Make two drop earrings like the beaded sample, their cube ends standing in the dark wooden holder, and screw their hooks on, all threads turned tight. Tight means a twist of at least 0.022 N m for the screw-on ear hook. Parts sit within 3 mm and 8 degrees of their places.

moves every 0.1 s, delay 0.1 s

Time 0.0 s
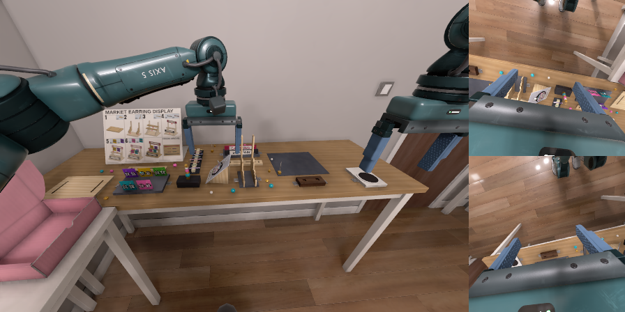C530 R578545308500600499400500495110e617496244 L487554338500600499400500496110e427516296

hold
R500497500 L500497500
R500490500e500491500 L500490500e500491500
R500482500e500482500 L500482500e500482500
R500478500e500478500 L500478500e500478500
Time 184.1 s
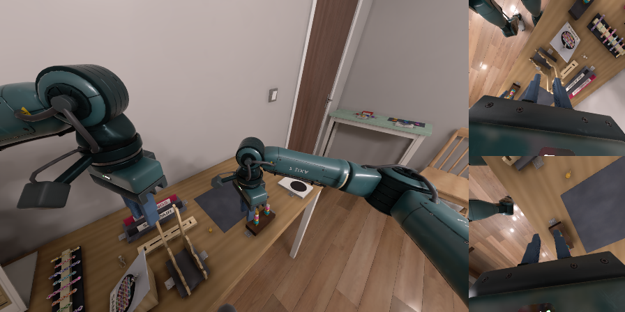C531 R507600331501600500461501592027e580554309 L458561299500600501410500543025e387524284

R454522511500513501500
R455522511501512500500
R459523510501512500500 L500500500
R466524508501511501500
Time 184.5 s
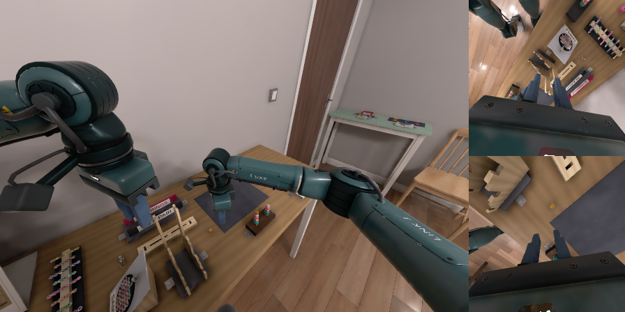C531 R487609336501600500479501598027e560558312 L456561298500600500410500543025e385524282

R478525506500506500500
R488524504500502500500
R496518502
R499511500
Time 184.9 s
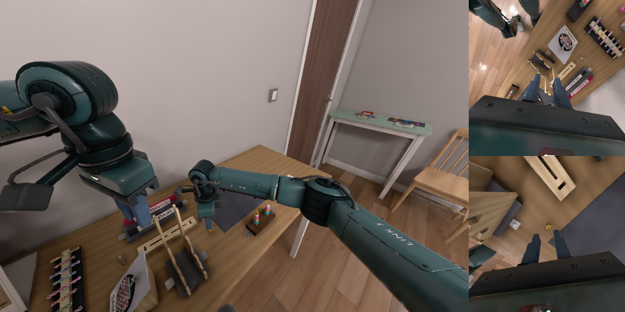C531 R478620338501600499487501599027e547562310 L456561298500600500410500543025e385524282

R500505500
hold
hold
R501503501
R501507502
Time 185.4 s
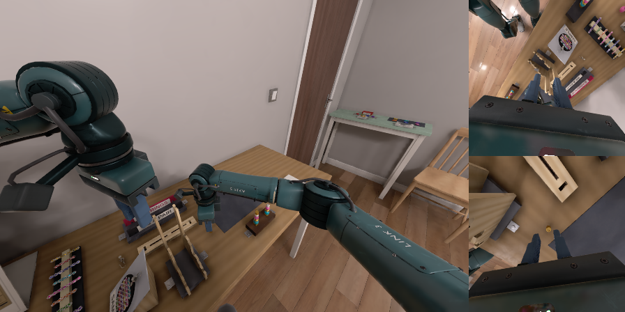C531 R478622338500600500487500599027e547564310 L456561298500600500410500543025e385524282

R501512503
R500516502
R500517501
R500515500
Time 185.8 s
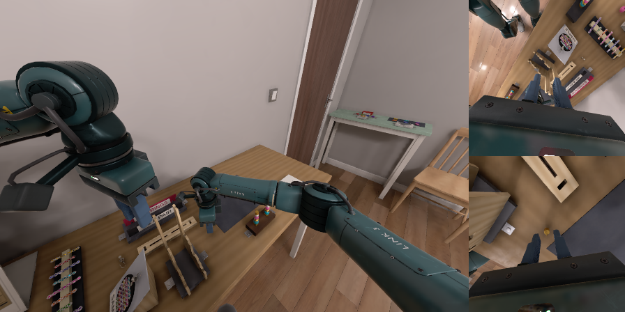C531 R478627339500600500487500599027e547566309 L456561298500600500410500543025e385524282

R500511500
R500507500
R500503500
R500501500
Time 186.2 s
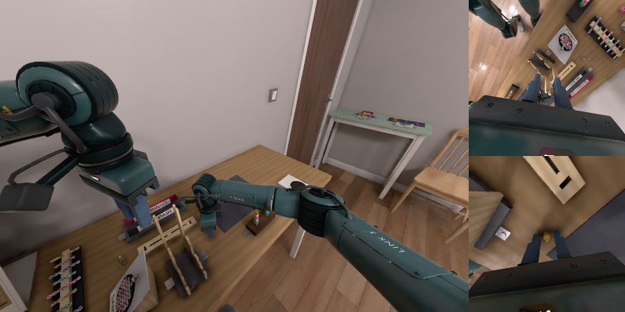C531 R478632339500600500487500599027e546568308 L456561298500600500410500543025e385524282

hold
hold
R500500500500500500482
hold
hold
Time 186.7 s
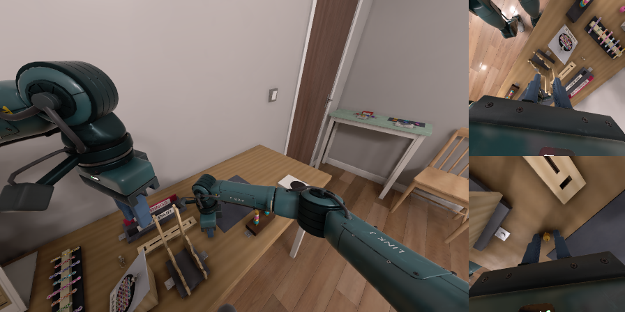C531 R478632339500600500487500599022e546568308 L456561298500600500410500543025e385524282

hold
R500499500
R500495500
R500488500500500500497
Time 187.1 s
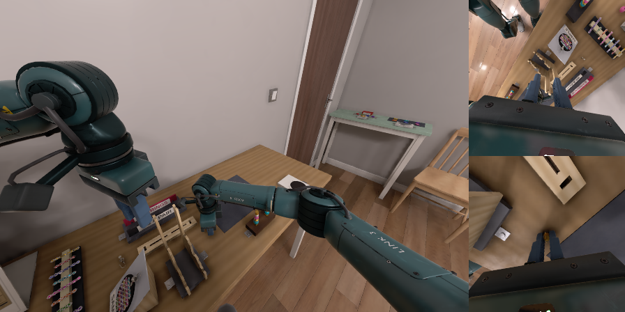C531 R478632339500600500487500599011e546568308 L456561298500600500410500543025e385524282

R501477500
R502468501
R506461502
R511459504500499500500
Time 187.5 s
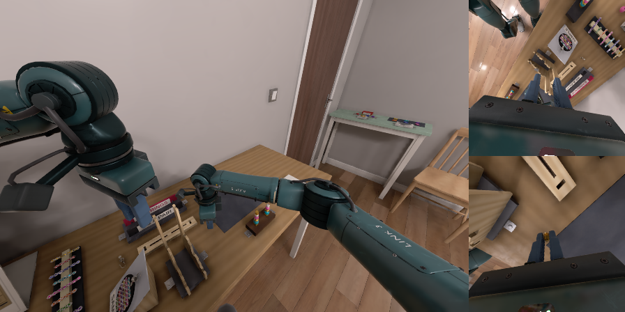C531 R478623339500600500487500599011e547564310 L456561298500600500410500543025e385524282

R515465505500496500500
R519474505500492500500
R523480506500488500500
R526484507500484500500
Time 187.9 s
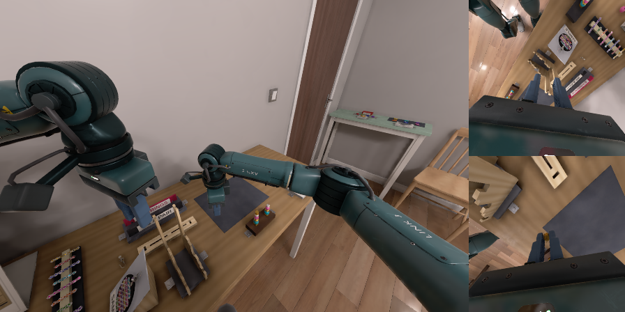C531 R486606341500600500478500598011e554556312 L456561298500600500410500543025e385524282

R530488508500482500500
R533491509499482500500
R536493510499483499500
R537494510500483499500
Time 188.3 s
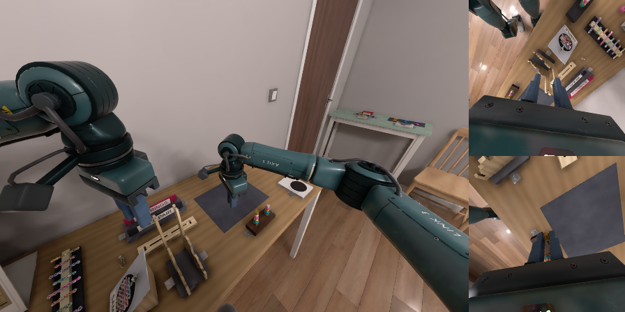C531 R500601345500600500453500588011e566553312 L456561298500600500410500543025e385524282

R538495510500482500500
R538495511500482500500
R538495511500483500500
R537496510500483499500
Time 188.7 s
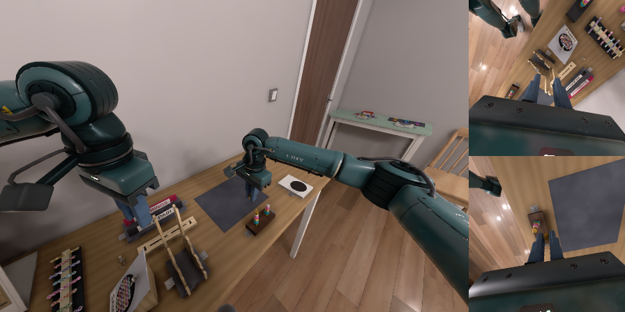C531 R514599349500600500434500575011e578551310 L456561298500600500410500543025e385524282

R533501508500483499500
R527508507500484499500
R519515505500490500500
R512519503
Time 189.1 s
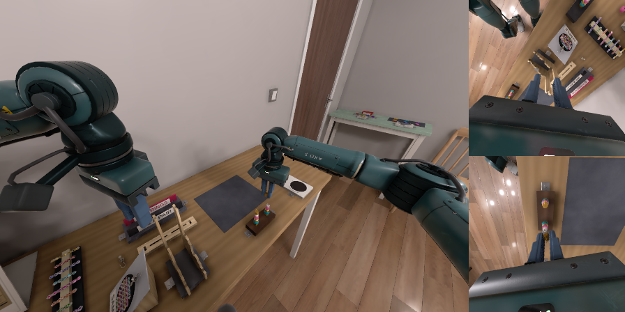C531 R530601353500600500416500555011e588550306 L456561298500600500410500543025e385524282

R506516501
R501511501
R500505501
hold
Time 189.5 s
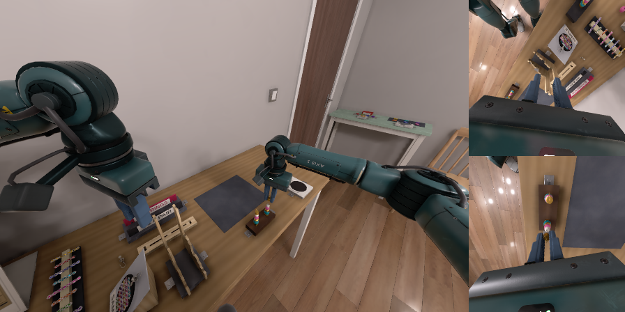C531 R532607353500600500416500554011e590553305 L456561298500600500410500543025e385524282

hold
R500503500
R499507500
R499508500
R499507500
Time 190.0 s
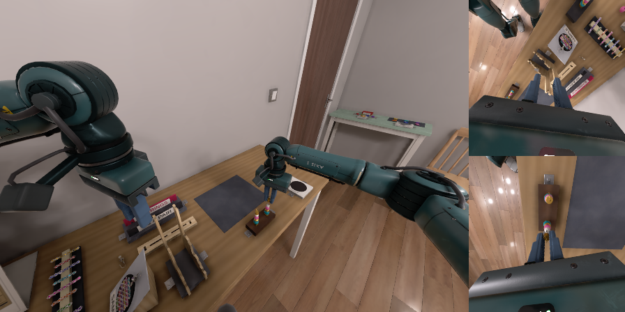C531 R532608353500600500416500554011e589554305 L456561298500600500410500543025e385524282

R500504500
hold
hold
R500500501
R500502501
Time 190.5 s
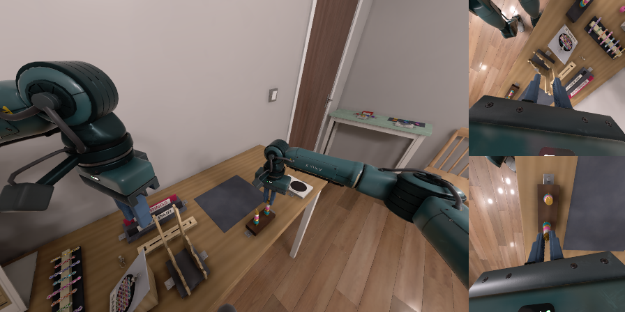C531 R532610353500600500416500554011e589555305 L456561298500600500410500543025e385524282

R500503500
R500503500
R500503500
R500504500
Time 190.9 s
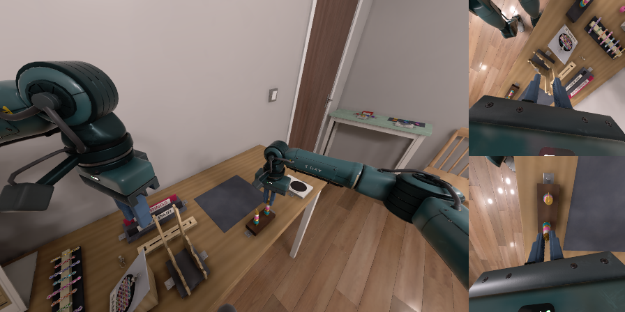C531 R532611354500600500416500554011e589555305 L456561298500600500410500543025e385524282

R500503500
hold
hold
R500500500500521500500
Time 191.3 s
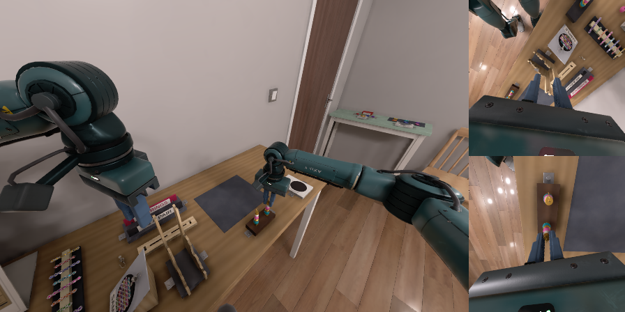C531 R532612354500600500416500554011e589556305 L456561298500600500410500543025e385524282

R500500500500542500500
R500501500500550500500
R500501500500548500500
R500500500500537500500
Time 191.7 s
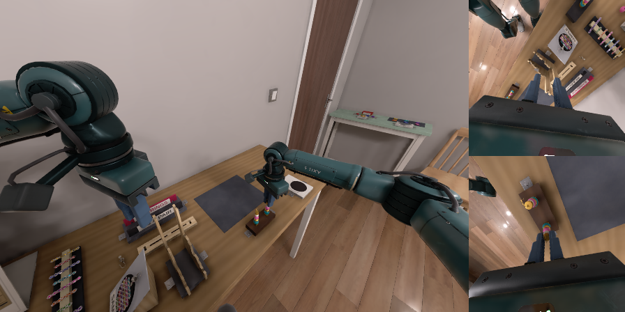C531 R532612354500600500452500588011e589557305 L456561298500600500410500543025e385524282

R500500500500524500500
R500500500500518500500
R500500500500517501500
R500500500500517501500
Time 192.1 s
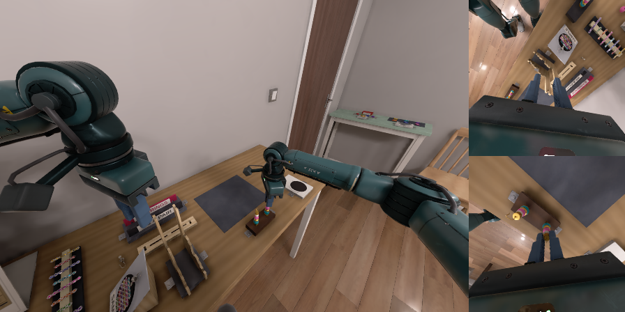C531 R532612354500600500497500600011e588558305 L456561298500600500410500543025e385524282

R500500499500519500500
R500500499500530500500
R500501500500543500500
R500501500500549500500
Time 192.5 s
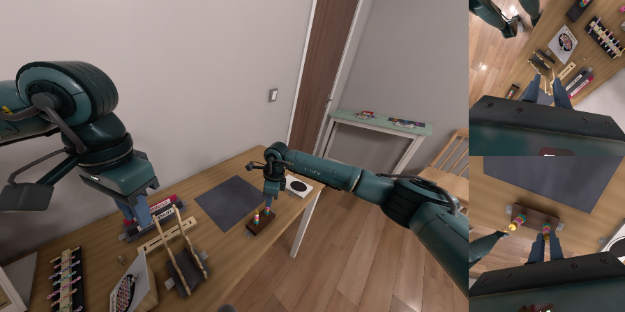C531 R532612353500600500535500594011e589558304 L456561298500600500410500543025e385524282

R500500500500551500500
R500500500500551500500
R500501500500549501500
R500501500500537500500
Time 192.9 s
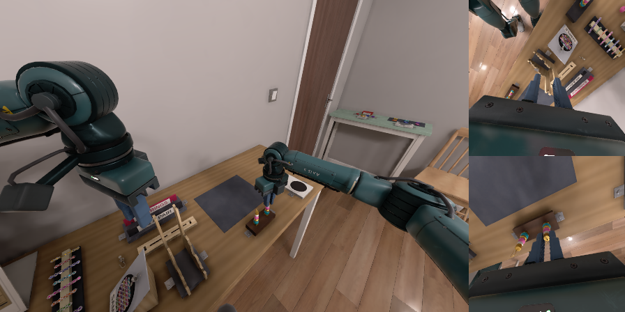C531 R532612353500600500590500543011e588560304 L456561298500600500410500543025e385524282

R500500500500523500500
R500500500500518500500
R500500500500517500500
R500500500500516500500
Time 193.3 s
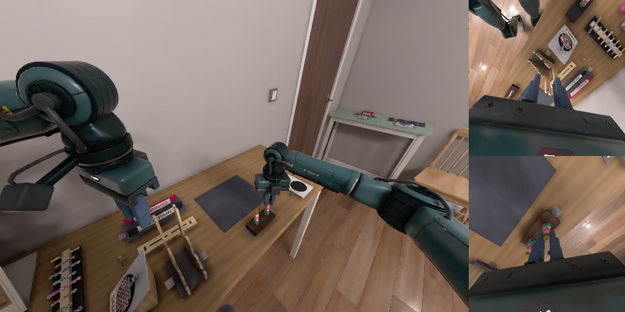C531 R532612353500600500600500507011e588562304 L456561298500600500410500543025e385524282

R500500500500519500500
R500501500500531500500
R500501500500543500500
R500500500500549500500
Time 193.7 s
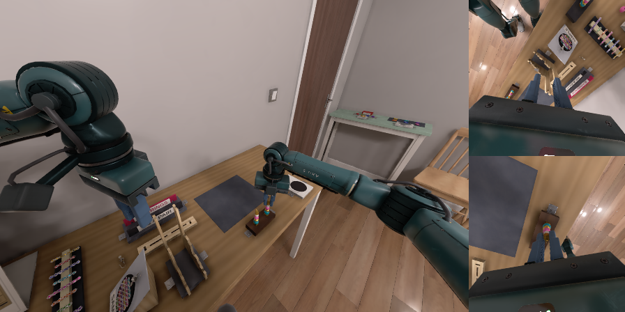C531 R532612353500600500595500468011e588563304 L456561298500600500410500543025e385524282

R500500500500551500500
R500501500500551500500
R500501500500551500500
R500501500500551500500
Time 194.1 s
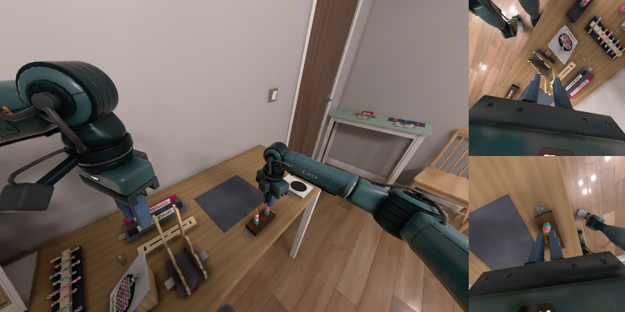C531 R532612353500600500554500416011e587565303 L456561298500600500410500543025e385524282

R500500500500551500500
R500501500500550500500
R500501500500547500500
R500501500500530500500
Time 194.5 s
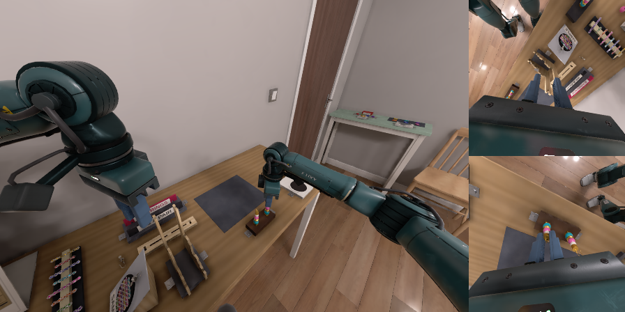C531 R531612353500600500481500402011e586568303 L456561298500600500410500543025e385524282

R500501500500511500500
hold
hold
R500500500500500500517
hold
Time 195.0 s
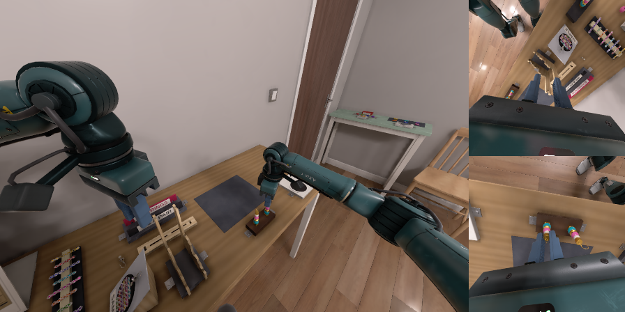C531 R531612354500600500456500410011e585569302 L456561298500600500410500543025e385524282

hold
hold
R500500500500496500500
R500500500500478500500
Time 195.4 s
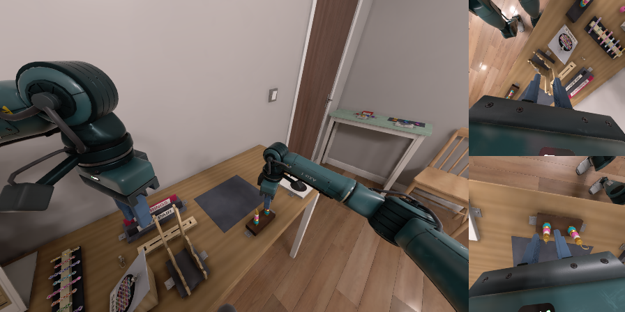C531 R531612353500600500456500410028e585569302 L456561298500600500410500543025e385524282

R500500500500459500500
R500500500500450500500
R500500500500449500500
R500500500500448500500
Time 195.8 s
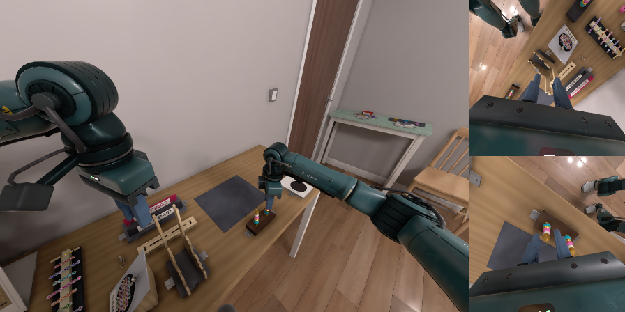C531 R531612353500600500505500400028e586567303 L456561298500600500410500543025e385524282

R500500500500448499500
R500500500500448499500
R500500500500448500500
R501500500500449500500
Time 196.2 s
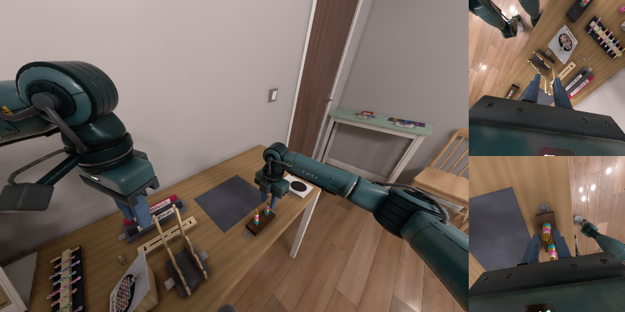C531 R531612353500600500567500426028e587564303 L456561298500600500410500543025e385524282

R501500500500449500500
R500499500500449500500
R500500500500448500500
R500500500500448500500
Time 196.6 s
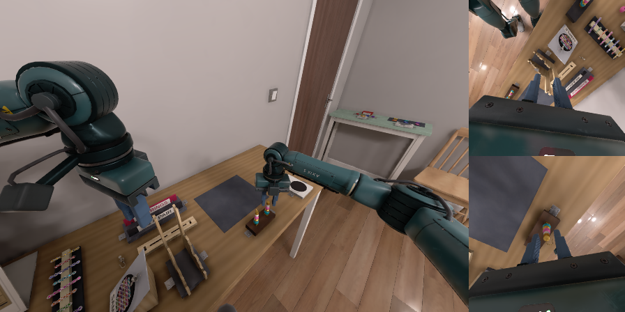C531 R532612353500600500600500494028e588562304 L456561298500600500410500543025e385524282

R500500500500448500500
R500500500500449500500
R500500500500449499500
R500500500500448499500
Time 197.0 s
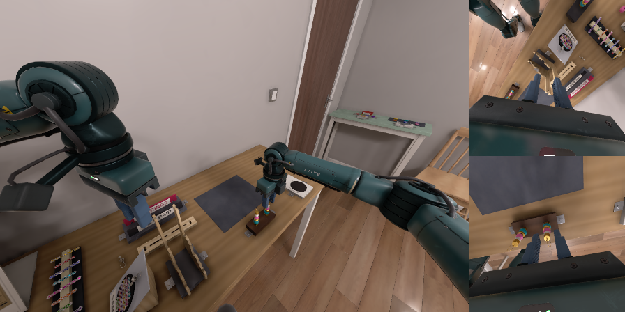C531 R532612353500600500568500573028e588560304 L456561298500600500410500543025e385524282

R500500500500452500500
R500500500500470500500
R500500500500489500500
hold
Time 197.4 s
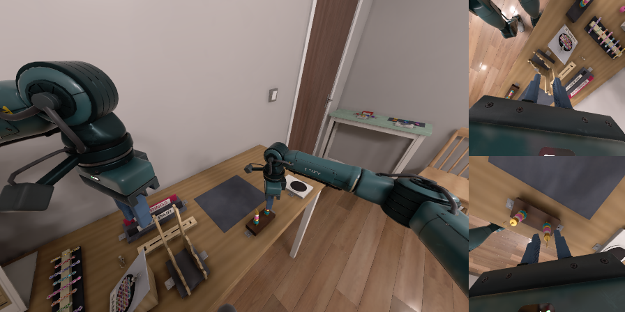C531 R532612353500600500510500599028e589558304 L456561298500600500410500543025e385524282

R500500500
R500500500500500500480
hold
hold
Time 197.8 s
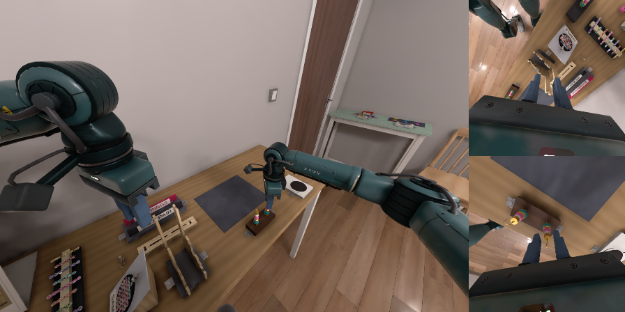C531 R532612353500600500508500600020e589558304 L456561298500600500410500543025e385524282

hold
hold
hold
R500500500500504500497
R500500500500522500500
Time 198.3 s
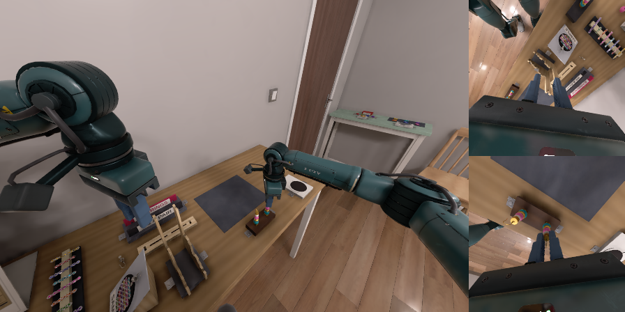C531 R532612353500600500509500600011e589558304 L456561298500600500410500543025e385524282

R500500500500542501500
R500500500500551501500
R500500500500552500500
R500500500500552500500
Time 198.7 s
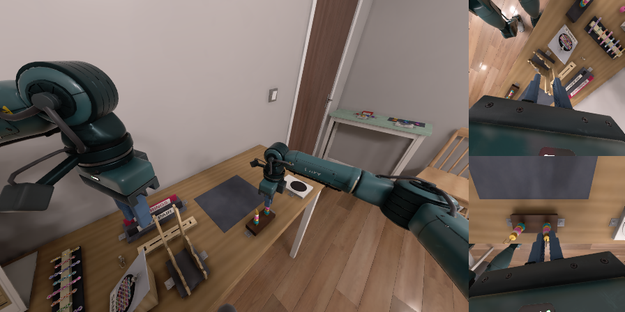C531 R532612353500600500565500576011e589559304 L456561298500600500410500543025e385524282

R500500500500552500500
R500500500500553500500
R500500500500553500500
R500500500500552500500
